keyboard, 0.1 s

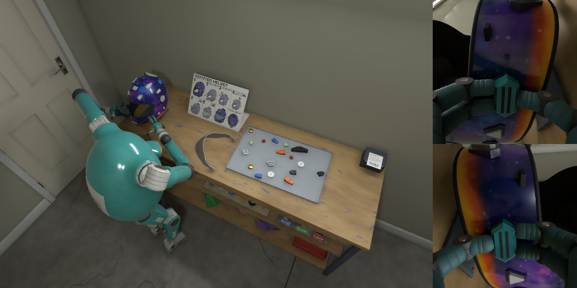R -517 1310 1264, -56 0 83, 0 -100 0, 18, tips 0 -19 128, 12 17 130, -12 17 129. L -672 1310 1351, 100 0 0, 0 100 0, 18, tips 0 19 128, 12 -16 129, -12 -16 129. Base. Camera 2211, -4 79 62, 100 5 0

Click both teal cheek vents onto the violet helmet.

R> d1 f1 s2 x15 L> a2 x15
